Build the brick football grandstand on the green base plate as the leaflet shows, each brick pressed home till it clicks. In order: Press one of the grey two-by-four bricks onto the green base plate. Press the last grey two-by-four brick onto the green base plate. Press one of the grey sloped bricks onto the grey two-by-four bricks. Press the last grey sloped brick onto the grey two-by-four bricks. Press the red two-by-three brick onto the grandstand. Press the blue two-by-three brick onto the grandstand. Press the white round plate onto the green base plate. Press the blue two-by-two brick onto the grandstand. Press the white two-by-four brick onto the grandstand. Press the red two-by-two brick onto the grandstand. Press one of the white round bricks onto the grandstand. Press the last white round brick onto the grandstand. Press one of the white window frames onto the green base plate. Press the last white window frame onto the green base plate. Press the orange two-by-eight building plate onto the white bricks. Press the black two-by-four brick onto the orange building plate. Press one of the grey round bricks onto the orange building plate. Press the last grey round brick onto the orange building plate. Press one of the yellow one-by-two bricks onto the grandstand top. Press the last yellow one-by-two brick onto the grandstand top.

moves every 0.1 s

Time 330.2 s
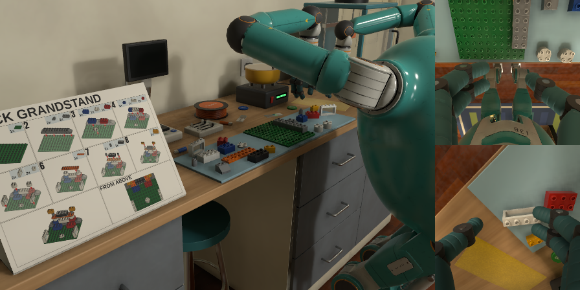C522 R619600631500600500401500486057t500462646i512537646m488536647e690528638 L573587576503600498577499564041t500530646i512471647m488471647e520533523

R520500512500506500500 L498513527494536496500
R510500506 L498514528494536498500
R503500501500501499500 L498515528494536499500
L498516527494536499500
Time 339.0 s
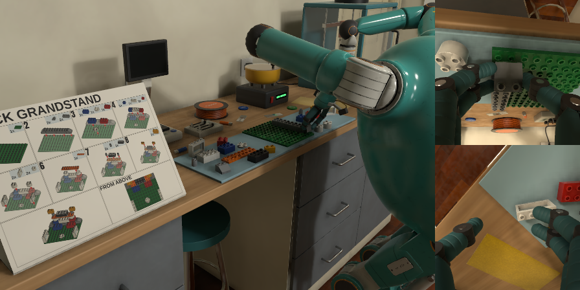C522 R622600633500600500400500490057t500462646i512537646m488536647e696530636 L579615577462589526436495423025t500522645i512480646m488480645e534540541

hold
L501493500497499498500
L503487500494498497500
L505489500490497496500
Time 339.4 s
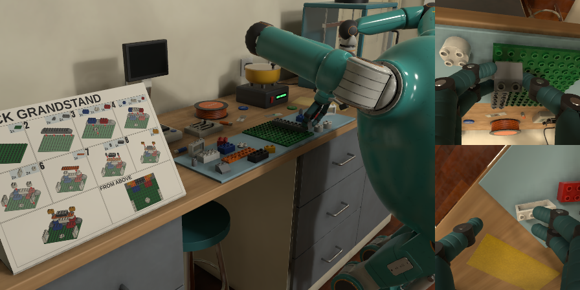C522 R622600633501600500400501490057t500462646i512537646m488536647e696530636 L580612577464591520438492422025t500522645i512480646m488480646e533538541

L506495500489497495500
L505501500492498496500
L502506500m500522491
L500511500
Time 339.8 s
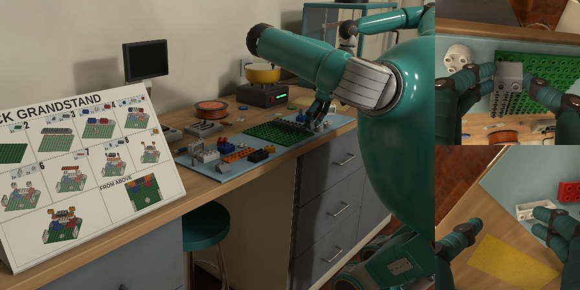C522 R622600633501600500400501490057t500462646i512537646m488536647e696530636 L581613577468594510439488422025t500522645i512480646m488480646e534539542

L499513501
L499511502
L499508503
L500505503
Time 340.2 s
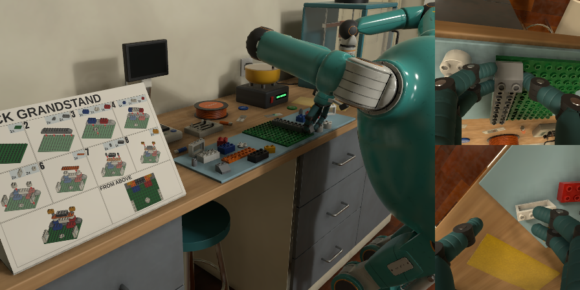C522 R622600633500600500400500490057t500462646i512537646m488536647e696530636 L581617577468594510439488421025t500523645i512481645m488480646e534542542

L500505502
L499505501
L498503499
L497503498i500518494
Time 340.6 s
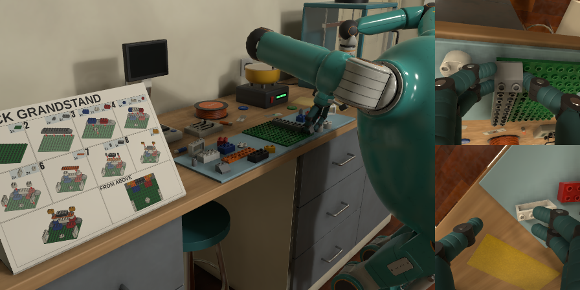C522 R622600633501600500400501490057t500462646i512537646m488536647e696530636 L581617577468594510439488422025t500523645i512480646m488480646e534542542

L496503497
L498503499
L499504500
L499506500
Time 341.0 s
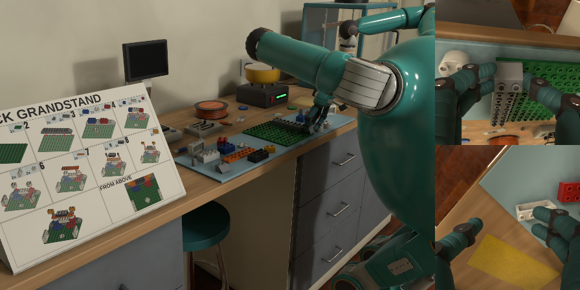C522 R622600633501600500400501490057t500462646i512537646m488536647e696530636 L581617577468594511439488421025t500523645i512480645m488480646e534542542

L499508500
L499512500m500522490
L500514500
L500513499t500473488i500518494m500518494
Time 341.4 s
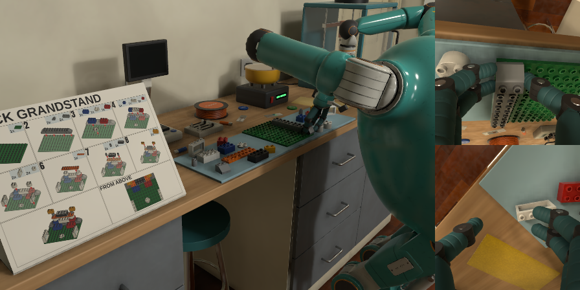C522 R622600633500600500400500490057t500462646i512537646m488536647e696530636 L581618578468594511439488421025t500524645i512481645m488481644e534543542

hold
hold
L500502498
L500493498
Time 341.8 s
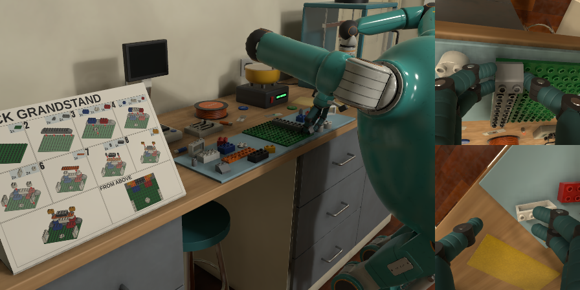C522 R622600633501600500400501490057t500462646i512537646m488536647e696530636 L581618577468594510439488421026t500523645i512480645m488480645e534543542

L500493499
Li500520493m500520493
hold
hold
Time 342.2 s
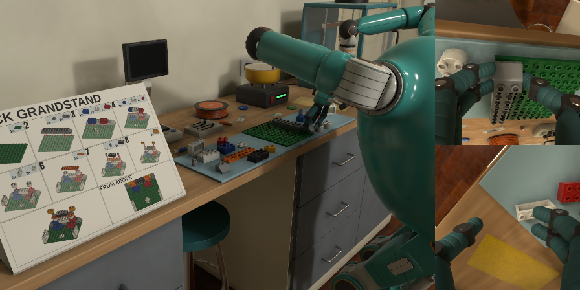C522 R622600633501600500400500490057t500462646i512537646m488536647e696530636 L581616577468594510439488422026t500522645i512480646m488480646e534542542

hold
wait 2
R505495503
R511488506 Lt500474489i500521491
R518481509
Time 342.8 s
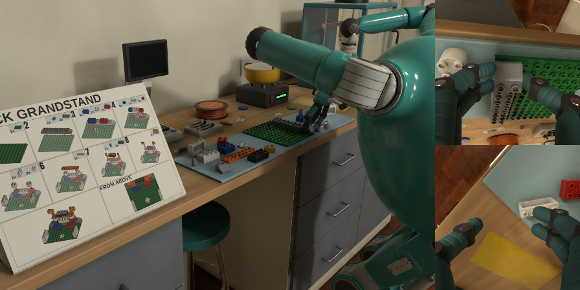C522 R624597635500600500400500490057t500462646i512537646m488536647e699530635 L581616577468594510439488422026t500522645i512480646m488480646e534542542

R521477510500500501500
R518480508
R513486506
R507493504
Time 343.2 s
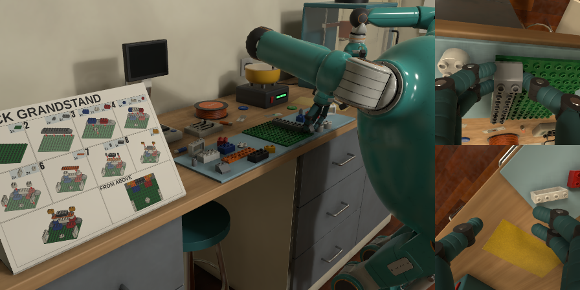C522 R632589638499600500400499490057t500462646i512537646m488536647e707533632 L581616577468594510439488422025t500522645i512480646m488480646e534542542

hold
hold
hold
L499496500
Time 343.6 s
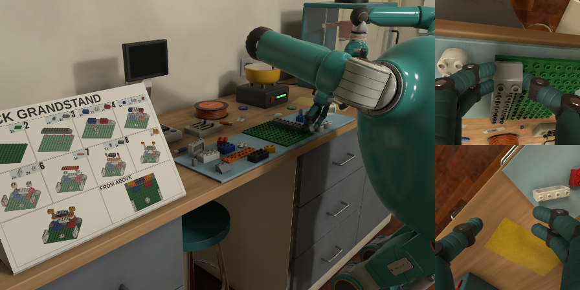C522 R632588639500600500400500490057t500462646i512537646m488536647e707533632 L581616577468594510439488422025t500522645i512480646m488480646e534542542

L499492500
L499490500
L499490501
L500484502500499500500e500487497
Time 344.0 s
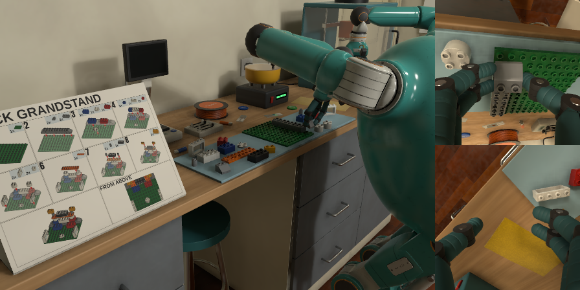C522 R632588639500600500400500490057t500462646i512537646m488536647e707533632 L580612577468594510439488421025t500522645i512480646m488480646e533539541

L499478505501496499500
L495477519502486498500
L491484533503474497500
L488495543504467497500
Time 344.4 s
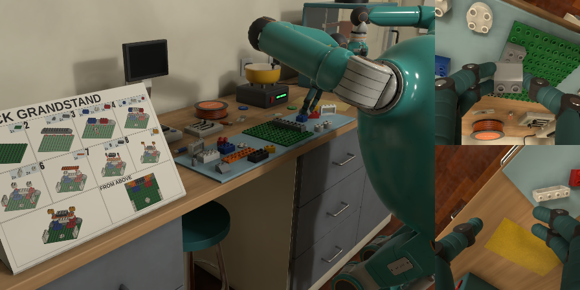C522 R632588639500600500400500490057t500462646i512537646m488536647e707532631 L578603587469595505462492408025t500522645i512480646m488480646e535535541

L487508546505465498500
L488520544505467499500
L489526538505471499500
L492527526504480500500
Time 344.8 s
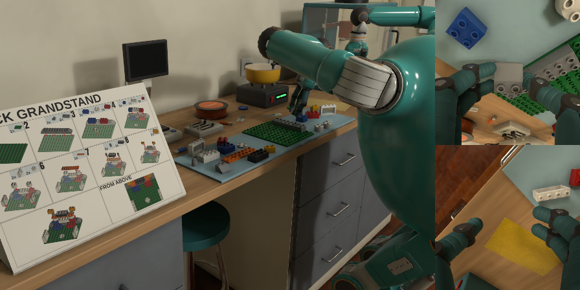C522 R632588639500600500400500490057t500462646i512537646m488536647e707532632 L572612605470595496508498400025t500522645i512480646m488480646e543542549

L496522514503489500500t500475490i500522491m500521492
L499513506
hold
hold
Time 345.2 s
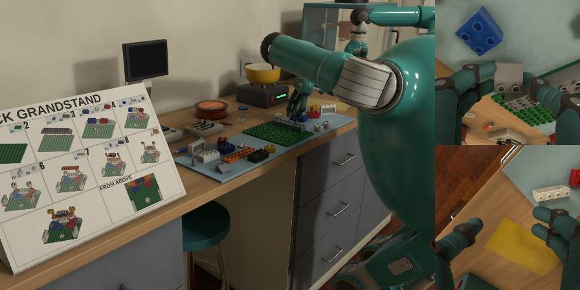C522 R632588639500600500400500490057t500462646i512537646m488536647e707532631 L572616607470595496514500401026t500522645i512480646m488480646e545546551

L500500500501500500500
L500500500
hold
L500501500
L500502500
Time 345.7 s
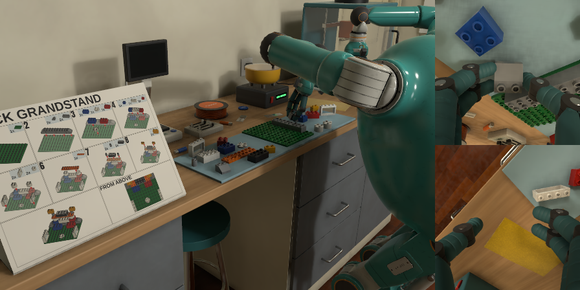C522 R632588639500600500400500490057t500462646i512537646m488536647e707532631 L572617607470595496514501401026t500523645i512480646m488480646e545546551

L500503499499500501500
L501504499
L501504500
L500503501
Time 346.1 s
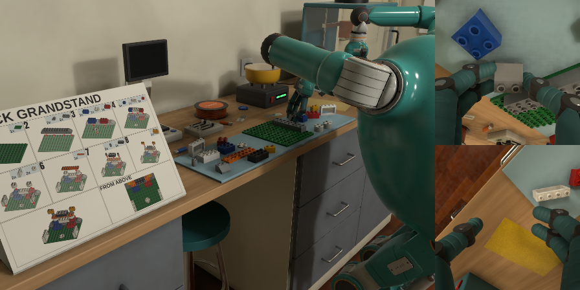C522 R632588639500600500400500490057t500462646i512537646m488536647e707532631 L572618607469595495514500401026t500523645i512480646m488480646e546547551

L499502500
L500503500
L500503500
L500503500
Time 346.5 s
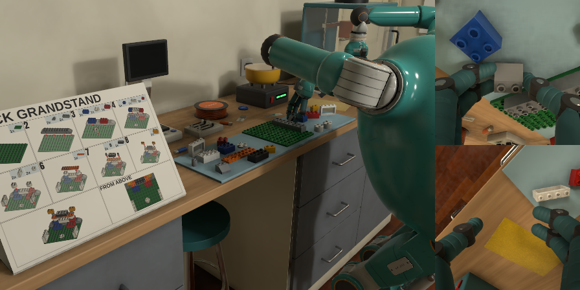C522 R632588639500600500400500490057t500462646i512537646m488536647e707532631 L572619607469595495514500401026t500523645i512480646m488480646e546548551

L500503500
L500503500
L500500500
hold
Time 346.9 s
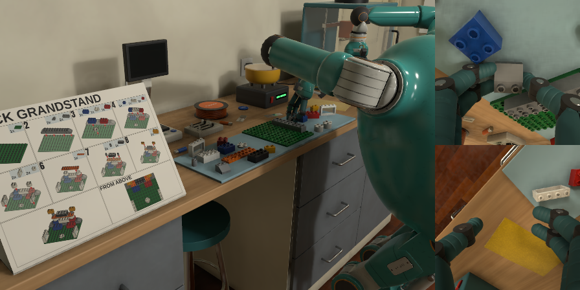C522 R632588639500600500400500490057t500462646i512537646m488536647e707532631 L572620607469595495514500401025t500523645i512480646m488480646e546548551

hold
hold
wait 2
Lt500483494i500515494m500514495
L500500499501500499500t500496499i500504499m500503499
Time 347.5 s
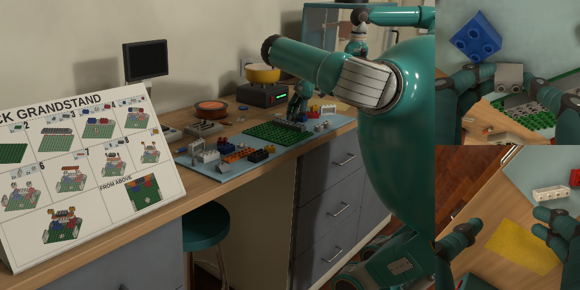C522 R632588639500600500400500490057t500462646i512537646m488536647e707532631 L572619607469595496514500401026t500523645i512480646m488480646e546548551

Lt500501500i500499500m500499500
Lt500502500i500498500m500498500
Lt500503500i500497500m500497500
Lt500505500i500494500m500494500
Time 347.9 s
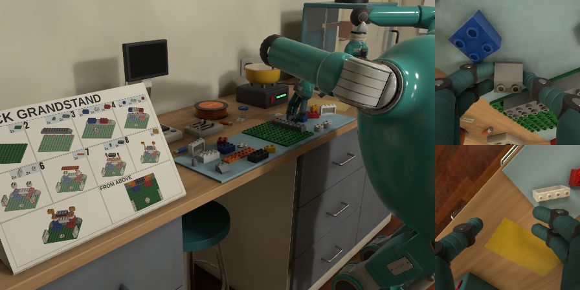C522 R632588639500600500400500490057t500462646i512537646m488536647e707532631 L572620607470595496514500401032t500526645i512477646m488477646e545548551

Lt500506500i500493500m500493500
Lt500504500
hold
L500499501
